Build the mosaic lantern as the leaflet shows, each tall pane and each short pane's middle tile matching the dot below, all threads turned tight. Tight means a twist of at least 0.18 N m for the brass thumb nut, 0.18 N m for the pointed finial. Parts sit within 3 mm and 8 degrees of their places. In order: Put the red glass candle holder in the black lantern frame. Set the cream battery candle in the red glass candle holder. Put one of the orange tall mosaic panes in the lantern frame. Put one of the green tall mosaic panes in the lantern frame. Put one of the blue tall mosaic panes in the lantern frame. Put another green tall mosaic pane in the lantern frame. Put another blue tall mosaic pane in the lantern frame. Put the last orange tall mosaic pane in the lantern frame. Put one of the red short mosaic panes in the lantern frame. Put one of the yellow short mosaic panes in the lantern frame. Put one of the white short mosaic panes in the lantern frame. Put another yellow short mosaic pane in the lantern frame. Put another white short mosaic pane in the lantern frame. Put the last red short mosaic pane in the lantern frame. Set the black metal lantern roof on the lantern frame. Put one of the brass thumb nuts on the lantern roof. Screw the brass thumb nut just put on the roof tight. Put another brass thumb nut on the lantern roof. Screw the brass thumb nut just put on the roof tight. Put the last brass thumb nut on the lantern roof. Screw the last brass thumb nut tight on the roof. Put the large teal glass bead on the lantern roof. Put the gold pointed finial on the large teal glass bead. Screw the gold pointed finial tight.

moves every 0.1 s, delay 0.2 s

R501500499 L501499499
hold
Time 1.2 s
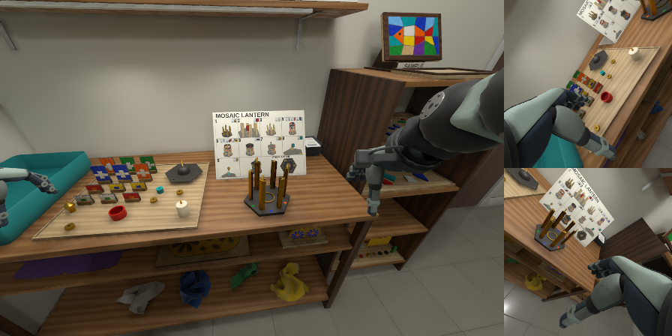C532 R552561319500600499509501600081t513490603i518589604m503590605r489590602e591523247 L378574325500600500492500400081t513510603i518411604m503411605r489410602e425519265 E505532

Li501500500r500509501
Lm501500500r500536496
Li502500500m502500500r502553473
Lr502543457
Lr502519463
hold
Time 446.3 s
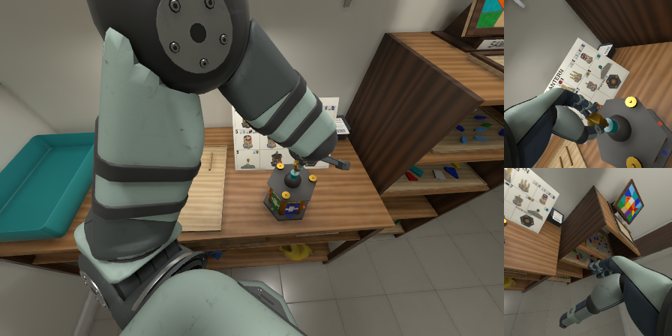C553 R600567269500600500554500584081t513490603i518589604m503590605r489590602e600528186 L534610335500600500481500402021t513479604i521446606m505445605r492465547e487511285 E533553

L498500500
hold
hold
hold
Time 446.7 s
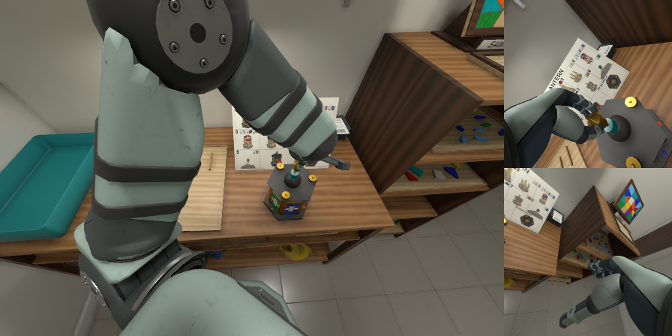C553 R600567269500600500554500584081t513490603i518589604m503590605r489590602e600528186 L534610335500600500481500402021t513479604i521446606m505445605r492465547e487512285 E533553

hold
L498499500t501485496r500499500
hold
hold
L498499500
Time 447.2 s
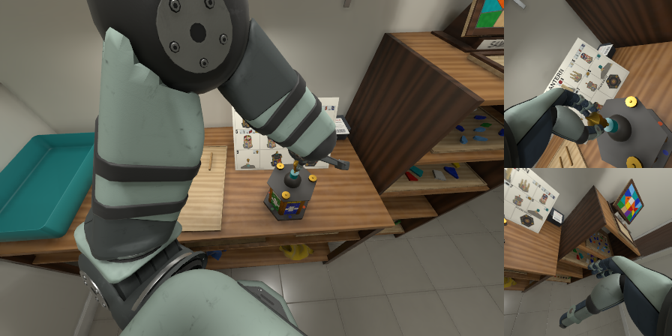C553 R600567269500600500554500584081t513490603i518589604m503590605r489590602e600528186 L534610335500600500481500402021t513479604i521446606m505445605r492464547e487512285 E533553

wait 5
L498500500499500499500
L497501501498500498500
hold
L498501500
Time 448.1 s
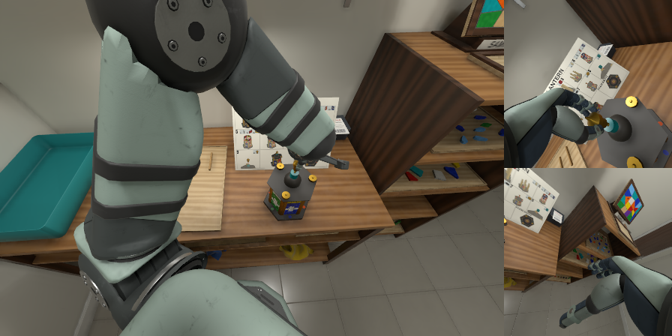C553 R600567269500600500554500584081t513490603i518589604m503590605r489590602e600528186 L534610335501600499481499402021t512479604i521447606m505445605r492464547e486511286 E533553

L499502500
L499503499
L499503499
L498502500
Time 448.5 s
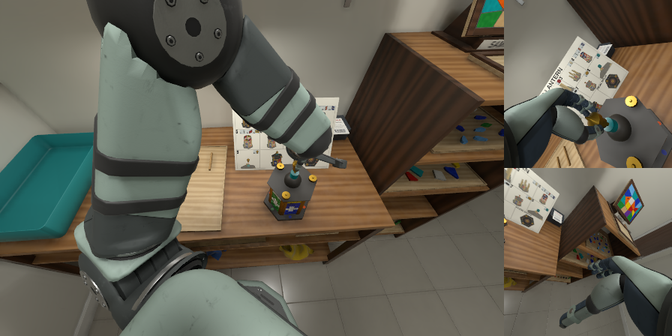C553 R600567269500600500554500584081t513490603i518589604m503590605r489590602e600528186 L534611336502600498481498402021t512479604i521447606m505445605r492464547e486512287 E533553

L498501500
hold
hold
hold
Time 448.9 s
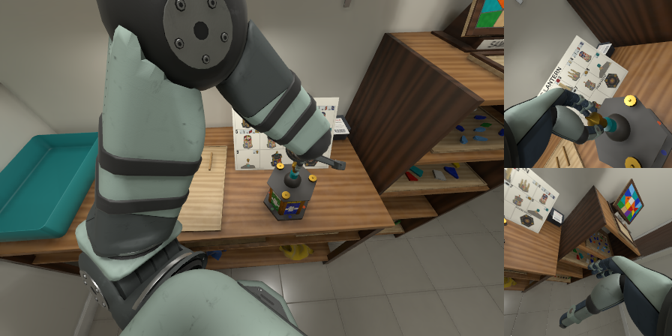C553 R600567269500600500554500584081t513490603i518589604m503590605r489590602e600528186 L534612336502600498481498402021t512479604i521447606m505445605r492464547e487512287 E533553

L499500500t502483495i498511496m500507497
L499501500i498512496
L498502500
L498502500i498511496
L498502499
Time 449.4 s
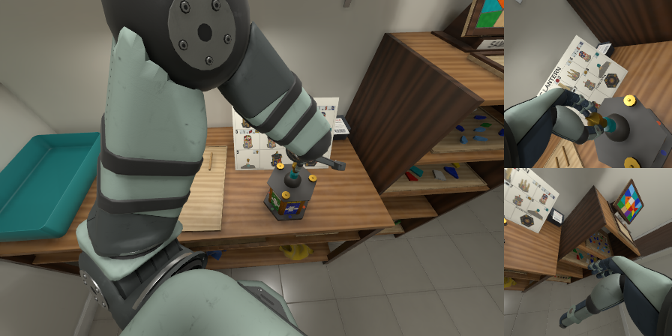C553 R600567269500600500554500584081t513490603i518589604m503590605r489590602e600528186 L534613336502600498481499402021t512479604i521447606m505445605r492464547e487513288 E533553

L498500499500502500500
L498500499500512500500
L498501499500525500500
L498501499500537500500
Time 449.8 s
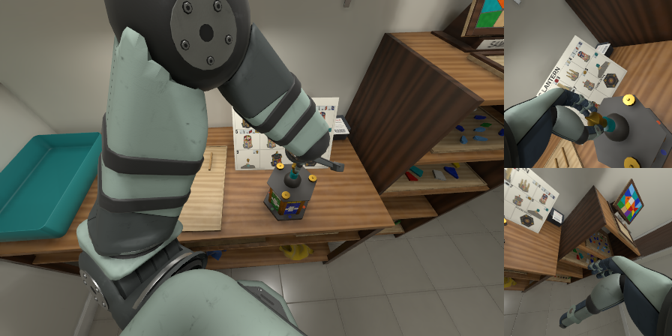C553 R600567269500600500554500584081t513490603i518589604m503590605r489590602e600528186 L533614336502600498474499404020t513479604i521447606m505445605r492464547e485512289 E533553

L498500498499545500500
L498501498499548500500
L497501498500548499500
L497500497500550499500
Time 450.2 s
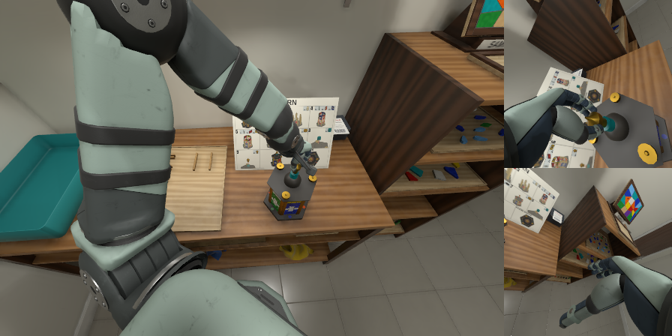C553 R600567269500600500554500584081t513490603i518589604m503590605r489590602e600528186 L534614335500600497422498438020t513479604i521447606m505445605r492464547e469513301 E533553

L497500498500550500500
L497500498500549500500
L497500498499549500500
L497500498499549500500t504484496i497512496
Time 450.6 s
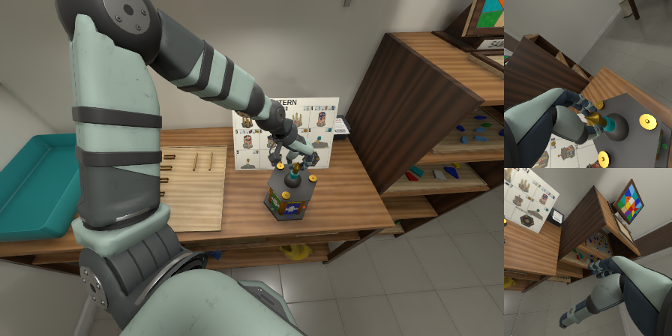C553 R600567269500600500554500584081t513490603i518589604m503590605r489590602e600528185 L533613335498600498400499508020t512478604i521446606m505444605r492464547e462521311 E533553

L497501498500549500500
L496501499500549500500
L496500499500549500500
L496501499500549501500
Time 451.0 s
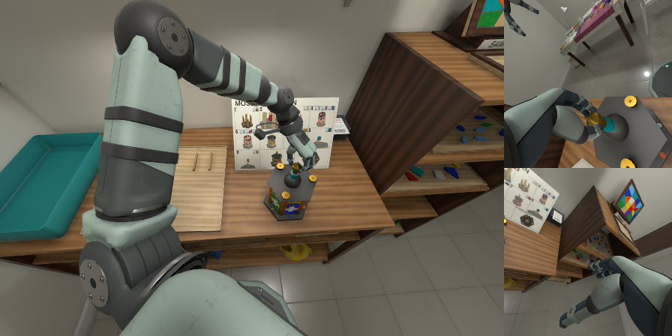C553 R600567269500600500554500584081t513490603i518589604m503590605r489590602e600528185 L533613335498600500433499574021t513478604i520446606m505444605r492464547e470529318 E533553

L495501499500548501500
L495500500500548501500
L496500500500549501500
L496500501500549501500
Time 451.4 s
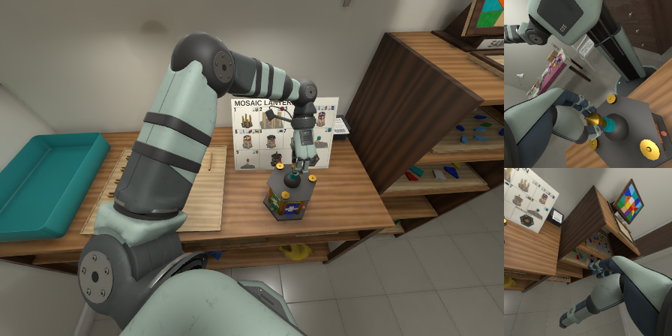C553 R599567269500600500554500584081t513490603i518589604m503590605r489590602e600528185 L532613335498600502501498600021t512479604i520447606m505444605r492464547e483538320 E533553

L496501501500549500500
L497501501500548500500
L497500502501547501500e531506479
L497500502501540501500
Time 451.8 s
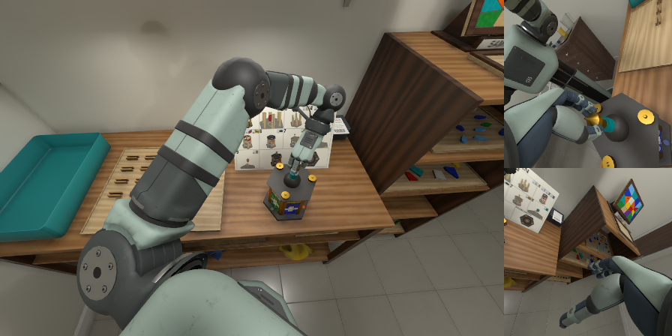C553 R599567269500600500554500584081t513490603i518589604m503590605r489590602e600528186 L532614336500600502569498572021t512479605i520447606m505445605r492464547e497543315 E533553

L497500501500530501500
L497500501500517500500
L497500501501506500500
hold
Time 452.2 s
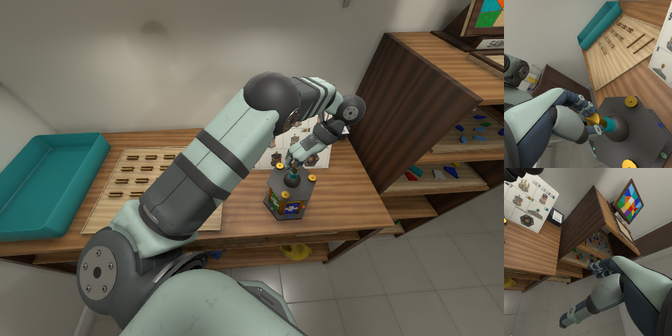C553 R599567269500600500554500584081t513490603i518589604m503590605r489590602e600527186 L532614336501600502594499533021t513479605i520447606m505445605r492464547e505544308 E533553

hold
Lt502486497i499508498m500504499
L497499501t501495499i500503499m500501499
L497498501t500501500i500499500m500499500
L497498501500497500500
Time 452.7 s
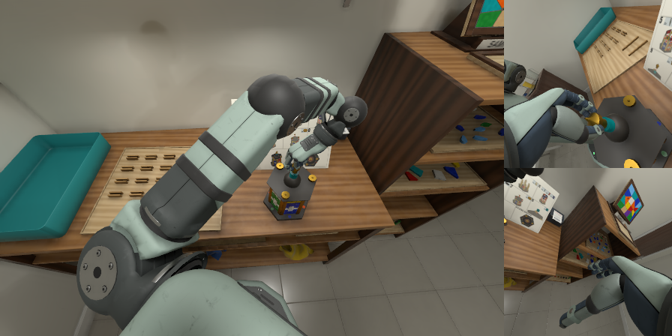C553 R599567269500600500554500584081t513490603i518589604m503590605r489590602e600527186 L532614336501600503595499532021t513480605i520447606m505445605r492464547e506544308 E533553

L498498500500485500500t501500500
L498498498500472500500t501500500i500498500m500499500
L498499497500460500500t501502500i500496500m500497500
L498499498501452500500t500506500i500491500m500493500r500501502
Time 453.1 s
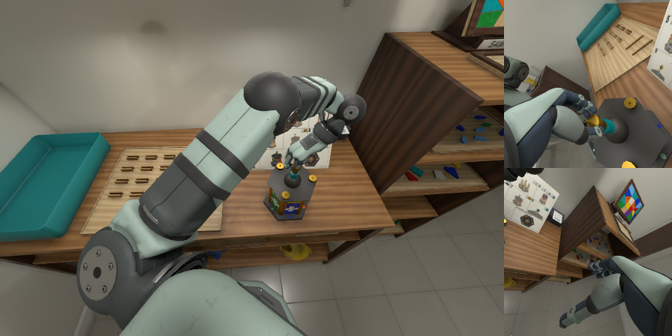C553 R599567269500600500554500584081t513490603i518589604m503590605r489590602e600527186 L532613336500600502588499547024t513482605i520446606m505443605r492464547e502543311 E533553

L498499498501448500500t500505500i500492500r500501504
L498499498500448500500t500502500r500501504
L498500498500448499500t500499500r500501505
L499500498500448499500r500501504
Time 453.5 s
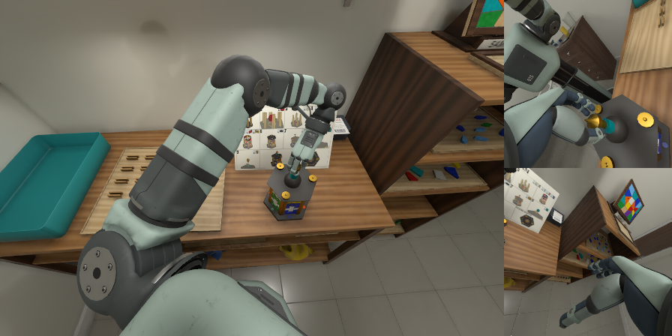C553 R599567269500600500554500584081t513490603i518589604m503590605r489590602e600528185 L532613335497600502534499594036t513486605i520438606m505437605r492465550e488540319 E533553

L500499498500449500500r500501503
L500499498500448500500
L500499499500448499500r500500501
L500499499500449499500e468481491
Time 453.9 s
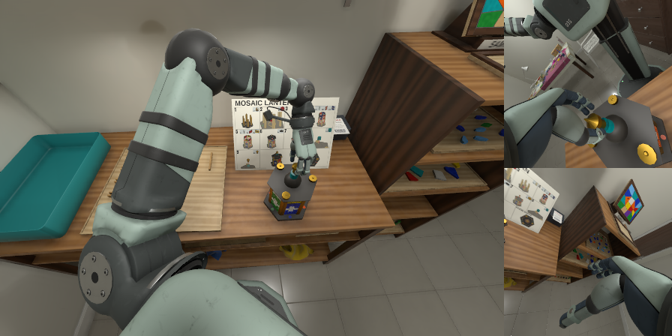C553 R600567269500600500554500584081t513490603i518589604m503590605r489590602e600528185 L532613334496600500455498589036t513485605i520437606m505436605r492466554e473531319 E533553

L501499499500448500500
L501499500501449500500
L501499500501448500500
L501499500500447500500
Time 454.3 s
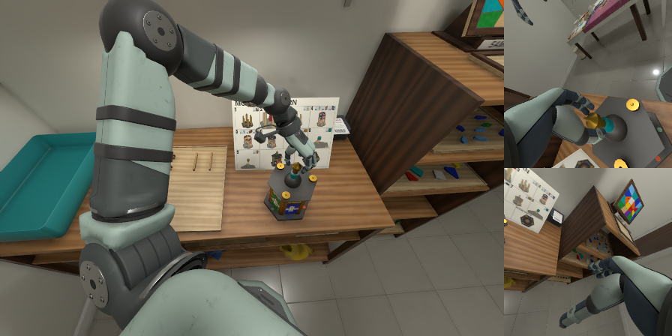C553 R600567269500600500554500584081t513490603i518589604m503590605r489590602e601528186 L533613334498600497405498530036t513485605i520437606m505436605r492466555e462522313 E533553

L501499500500448500500
L500499501501448500500e525484474
L501499501501448500500
L501499501501447500500
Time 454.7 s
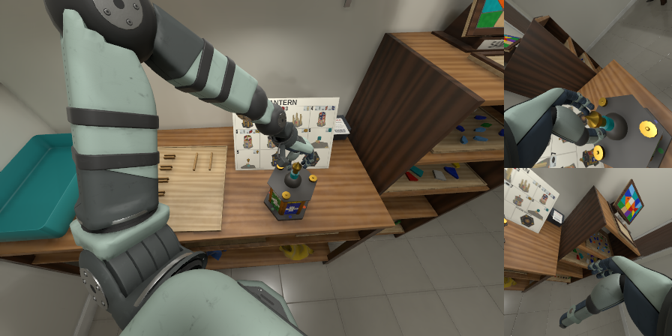C553 R600567269500600500554500584081t513490603i518589604m503590605r489590602e601528186 L533613335500600496412498452036t513485605i520437606m505436605r492466555e466514303 E533553

L501499501500447500500
L500499501500449500500
L499500500500457500500
L498500500501466500500e526511494
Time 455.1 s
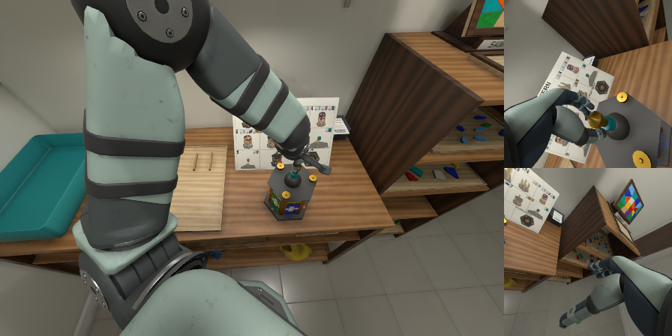C553 R600567269500600500554500584081t513490603i518589604m503590605r489590602e600528186 L533613336502600498473498404036t513485605i520437606m505436605r492466555e486513289 E533553

L498500501501481500500
L498500500500494499500
hold
L499499499500500500500
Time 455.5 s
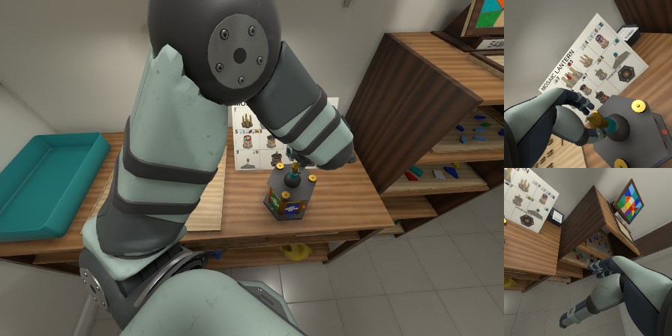C553 R599567269500600500554500584081t513490603i518589604m503590605r489590602e600527186 L533613336503600499515499401036t513485605i520437606m505436605r492466555e493516287 E533553

hold
hold
hold
hold
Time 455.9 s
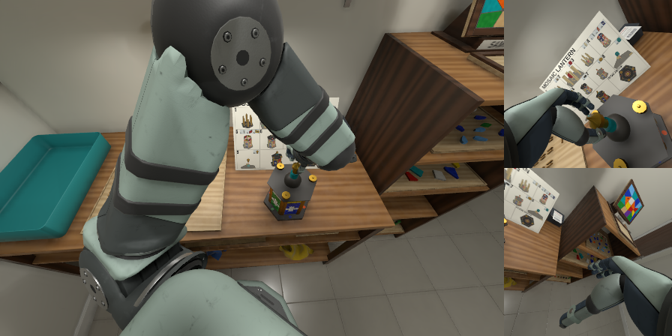C553 R600567269500600500554500584081t513490603i518589604m503590605r489590602e600528186 L533613336503600499515499401036t513485605i520437606m505436605r492466555e493516287 E533553

L498501499500500502500t500497500i500503500m501501501
L498502498501501503500t500494500i500506500m501505501e504504504
L499501499501502502500i500506500m500508500e501504507
L499501500500502501500t500494500i500506500e499503508
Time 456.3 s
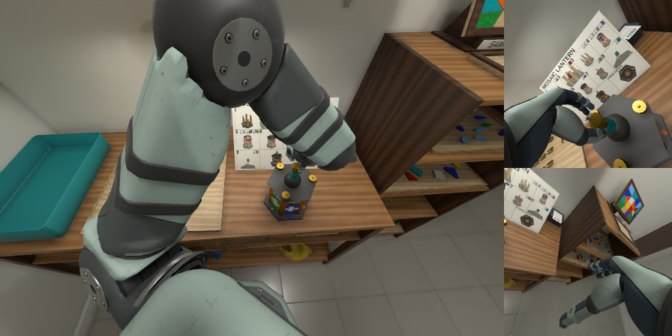C553 R600567269500600500554500584081t513490603i518589604m503590605r489590602e600528186 L533613336501600500515499401034t513484605i520438606m505437606r492466555e494516288 E533553

Lt500497500i500505500m500506500
L498500500500502500500t500495499i500502499m500502499
L498500499500503500500t501488497i499504498m500504498r500500498
L498500499500505500500t501482494i499507497m500506496
